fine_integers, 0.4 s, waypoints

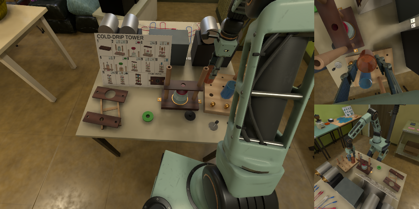R 542 58 192, 0 0 -100, 98 21 0, 59. Base. Camera -16 156 696, 49 16 -86, 32 -95 0
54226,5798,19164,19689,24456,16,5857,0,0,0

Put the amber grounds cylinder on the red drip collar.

53845,13484,25403,17054,26447,0,4936,-11,7,0
